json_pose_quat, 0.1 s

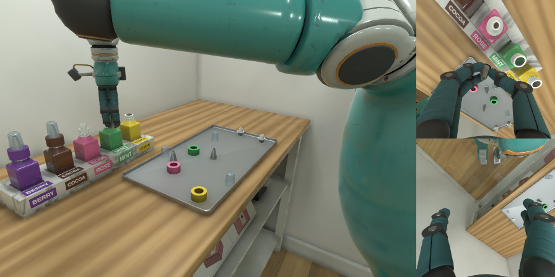R 293 -84 1162, 0 0 -100, 0 100 0, 126, tips 0 -75 146, 12 74 147, -12 74 147. L 429 559 947, 0 0 -100, 100 -5 0, 5, tips 0 12 145, 12 -10 147, -12 -9 146. Base. Camera -246 528 1170, 87 -30 -39, -31 -95 3
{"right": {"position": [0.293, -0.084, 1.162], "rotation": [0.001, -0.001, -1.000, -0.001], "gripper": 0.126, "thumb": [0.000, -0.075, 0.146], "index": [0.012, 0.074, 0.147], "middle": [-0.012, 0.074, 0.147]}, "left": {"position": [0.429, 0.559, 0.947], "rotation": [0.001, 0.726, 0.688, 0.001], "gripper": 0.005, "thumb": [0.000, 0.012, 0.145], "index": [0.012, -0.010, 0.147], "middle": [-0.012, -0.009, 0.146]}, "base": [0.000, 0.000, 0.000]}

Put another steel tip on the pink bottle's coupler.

{"left": {"position": [0.440, 0.600, 0.964], "rotation": [-0.001, 0.726, 0.688, 0.003], "gripper": 0.000, "thumb": [0.000, 0.005, 0.142], "index": [0.012, -0.004, 0.144], "middle": [-0.012, -0.005, 0.145]}}
